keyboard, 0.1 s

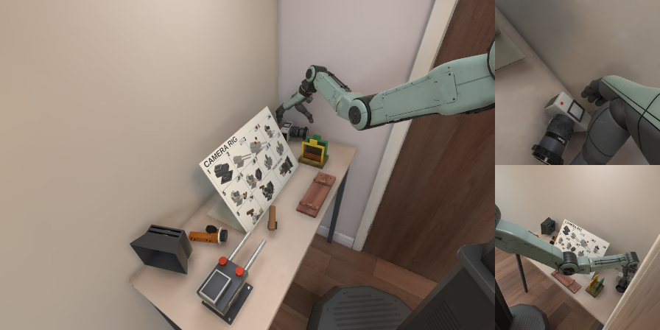R 183 598 1055, 20 98 10, -89 14 43, 115, tips 20 -26 139, 27 139 141, 5 139 141, -16 140 137. Base. Camera 704, -6 63 77, 100 10 0

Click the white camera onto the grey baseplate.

> f3
